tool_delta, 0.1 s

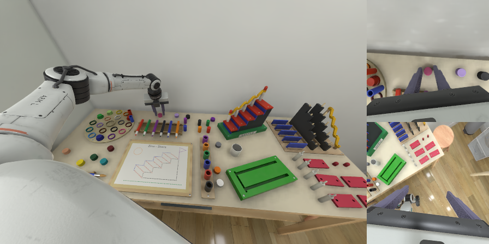R 491 168 -56, 12 98 13, 72 0 -69, 128. L -153 500 617, -4 96 29, 99 0 14, 37. Base. Head 29 43. Camera 1275, 0 68 73, 100 0 0

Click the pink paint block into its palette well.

L500500500500500500463 B500500500 E499500
